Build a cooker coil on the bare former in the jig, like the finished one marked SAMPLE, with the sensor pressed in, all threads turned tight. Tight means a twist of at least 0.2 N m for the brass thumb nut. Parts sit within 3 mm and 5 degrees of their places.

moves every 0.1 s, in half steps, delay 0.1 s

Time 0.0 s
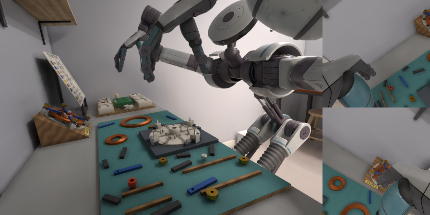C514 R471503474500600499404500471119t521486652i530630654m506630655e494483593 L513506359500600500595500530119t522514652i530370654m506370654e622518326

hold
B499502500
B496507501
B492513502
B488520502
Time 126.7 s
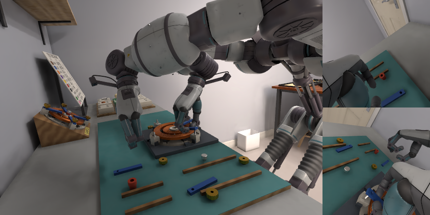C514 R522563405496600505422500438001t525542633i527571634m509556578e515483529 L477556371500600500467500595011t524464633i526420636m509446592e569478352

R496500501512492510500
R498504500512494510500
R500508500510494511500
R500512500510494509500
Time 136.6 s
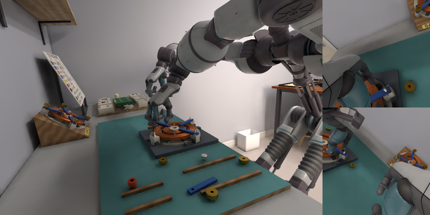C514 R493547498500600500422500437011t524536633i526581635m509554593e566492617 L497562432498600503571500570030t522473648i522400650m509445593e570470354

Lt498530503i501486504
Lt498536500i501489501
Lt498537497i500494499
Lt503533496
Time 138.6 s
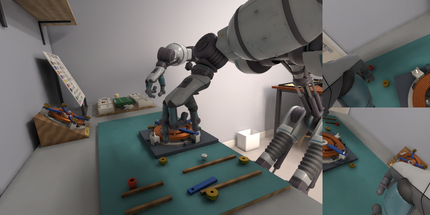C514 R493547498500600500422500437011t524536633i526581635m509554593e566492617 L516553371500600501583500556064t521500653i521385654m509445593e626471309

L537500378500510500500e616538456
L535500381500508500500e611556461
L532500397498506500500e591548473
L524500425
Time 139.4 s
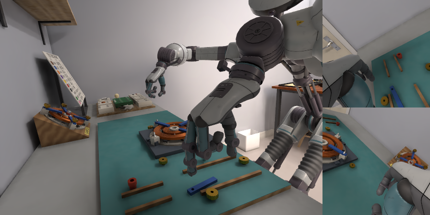C514 R493548498500600500422500437011t524536633i526581635m509554593e566492617 L526553338500600500587500549064t521500653i521385654m509445593e652482300

hold
L495512509
L489528518
L480548526
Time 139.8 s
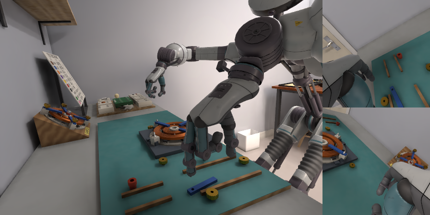C514 R493547497500600500422500437011t524536633i526581635m509554593e566492617 L525554339500600500587500549064t521500653i521385654m509445593e650482300

L476560528e456510505
L484564523e464512504
L494556511e480512501
L499540504
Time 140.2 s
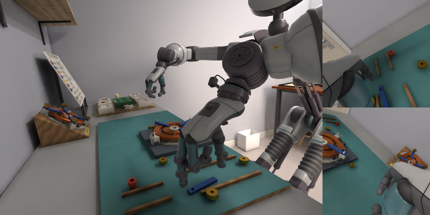C514 R493548498500600500422500437011t524536633i526581635m509554593e566491617 L521566344500600500587500549064t521500653i521385654m509445593e643484301

L500526500
L500512500
hold
hold
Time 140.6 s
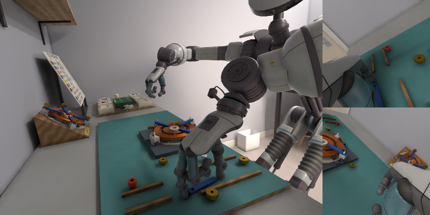C514 R493548498500600500422500437011t524536633i526581635m509554593e566491617 L521571344500600500587500549064t521500653i521385654m509445593e642486301

hold
Lt500499500i500502500
Lt500495500i500506500
Lt500492500i500509500
Lt500490500i500505500
Lt500494499i500506500
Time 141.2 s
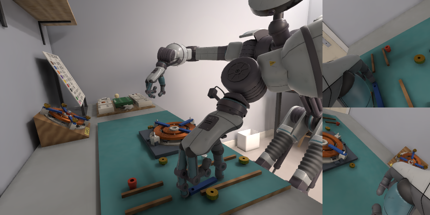C514 R493548498500600500422500437011t524536633i526581635m509554593e566491617 L521571344500600500587500549055t521494653i521391654m509445593e642486301

Lt500501500i500501500
Lt500499500i501505500m500500499
Lt500494501i501508501m500500496
Lt500490500i501510500
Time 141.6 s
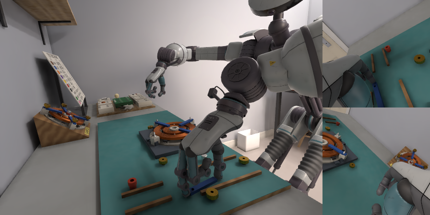C514 R493548498500600500422500437011t524536633i526581635m509554593e566491617 L521571344500600500587500549053t521493653i521393654m509445592e642486301

L491502506t500494500i500507500m500500496
L482502511m500500496
L474502514t501494500m500500496
L472502515i501505500m500500496
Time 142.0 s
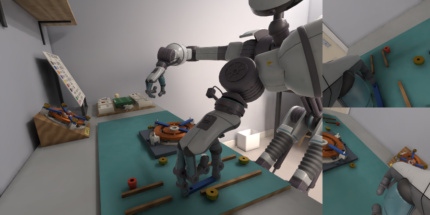C514 R493547498500600500422500437011t524536633i526581635m509554593e566491617 L519571346500600500587500549052t521492653i521395654m509445587e638485302

L474502514m500500498
L478502514500502500500
L485502509
Le492490503
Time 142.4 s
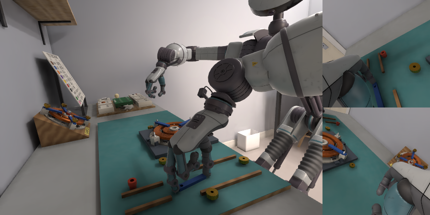C514 R493548498500600500422500437011t524536633i526581635m509554593e566491617 L514571348500600500587500549052t521492653i521395654m509445584e633485304

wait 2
Lt500495500i500504500
Lt500498500i500501500
Lt500501500i500499500
hold
Lt500501500i500499500
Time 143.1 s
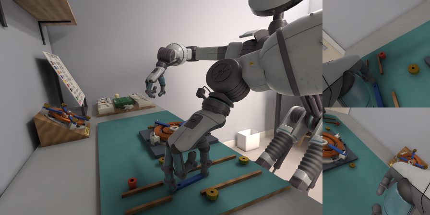C514 R493548498500600500422500437011t524536633i526581635m509554593e566492617 L514571349500600500587500549055t521494653i521393654m509445584e633484304

Lt500501500i500499500
Lt500503500i500496500
Lt500507500i500491500m500500503
Lt500506500i500490500m500501506
Lt500502500i500492500m500500507
Lt500499500i501497500m500500505
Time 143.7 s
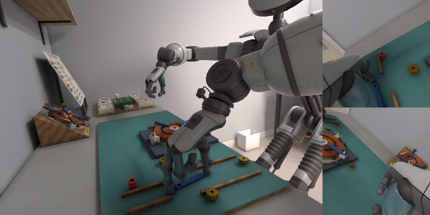C514 R493548498500600500422500437011t524536633i526581635m509554593e566492617 L514571349500600500587500549065t521500653i521383654m509446589e633484304

Lt500498500i500502500m500500503
L500498500i500504500
L500490500m500500501
L500476500
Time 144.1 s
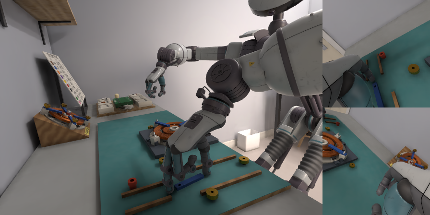C514 R493548498500600500422500437011t524536633i526581635m509554593e566492617 L514570349500600500587500549062t521498653i521386654m509446592e633484304

L500448500
L500424500
L500420500e512470502
L500438500e509472503
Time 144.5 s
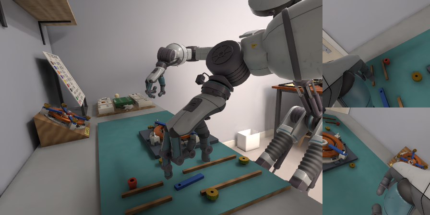C514 R493548498500600500422500437011t524536633i526581635m509554593e566492617 L514557348500600500587500549062t521498653i521386654m509446593e636480304

L500464500
hold
hold
hold
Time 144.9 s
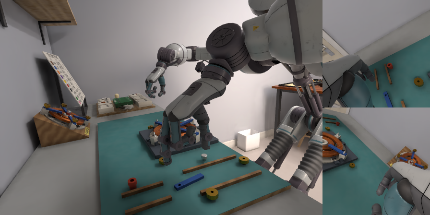C514 R493548498500600500422500437011t524536633i526581635m509554593e566492617 L514553348500600500587500549062t521498653i521386654m509446593e636478304

Lt500498500i500503500
Lt500494500i500506500
Lt500491500i500509500
Lt500491498i500510494
Lt501490492i501511489
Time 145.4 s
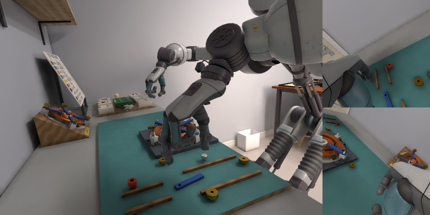C514 R493548498500600500422500437011t524536633i526581635m509554593e566492617 L514553349500600500587500549051t521491653i521394654m509446593e636478304

Lt503489484i503510484
Lt503490482i503509486
Lt502493488i502503492
Lt500495495i501503497
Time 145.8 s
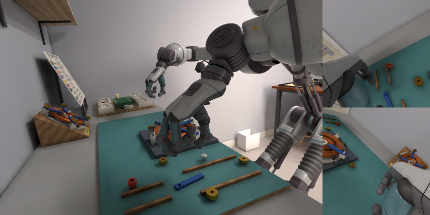C514 R493548498500600500422500437011t524536633i526581635m509554593e566492617 L514553349500600500587500549030t525478636i524408636m509446593e636478304

Lt499498498i500500499
Lt500497499i500503499m500500499
Lt500501500i500502500m500500501
hold
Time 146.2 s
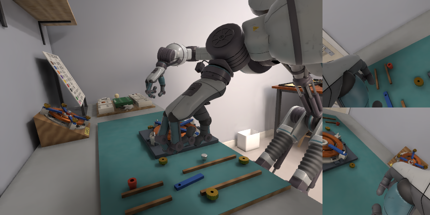C514 R493548498500600500422500437011t524536633i526581635m509554593e566492617 L514553348500600500587500549025t524474633i525410635m509446592e636478304

Lt500499500i500503500m500500499
Lt500499500i500501500m499500500
Lt500498500i500501500m500500499
Li500499500m500500501
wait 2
R498500486500490500500t500496500i499504501 L495500497500512500500t500497500i500504500
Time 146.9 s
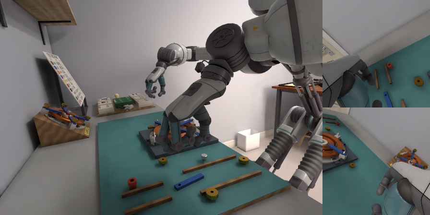C514 R493548498500600500422500437011t524536633i526581635m509554593e566492617 L514553348500600500587500549023t524472633i525412635m509446593e636478304

R495500470500476500500t500495500i499505500 L489500496500526500500t500495500
R492500453500458500500 L485500492502544500500i501505500
R492500442500444500500 L484502488502560500500i501505500e521508494
R490498443500436500500 L484502488502568502500t500498500e519508495
